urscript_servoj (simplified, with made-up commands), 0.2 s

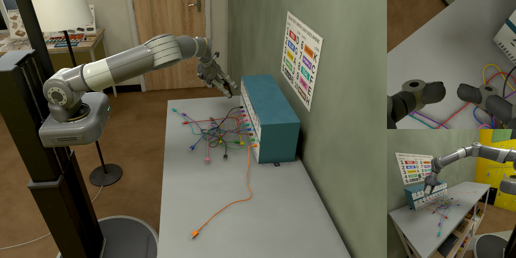R joints 9 70 70 89 119 -51 -49, 628 448 189, 20 43 -88, 76 -63 -13, 13, tips 0 -19 158, 30 125 157, 0 17 160, -30 125 157. Torso joints 891. Base. Camera 510 -1015 893, 0 83 -55, 100 -4 -5
servoj([0.1577, 1.2221, 1.2180, 1.5609, 2.0791, -0.8844, -0.8530])
rq_move(233)
set_thumb([0.000, -0.019, 0.158])
set_index([0.030, 0.125, 0.157])
set_middle([0.000, 0.017, 0.160])
set_ring([-0.030, 0.125, 0.157])
set_torso([0.891])
set_base([0.000, 0.000, 0.0000])

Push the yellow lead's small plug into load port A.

servoj([0.1511, 1.3284, 1.2676, 1.4918, 2.1601, -0.9582, -1.0669])
set_index([0.030, 0.124, 0.157])
set_base([0.000, 0.000, -0.0002])
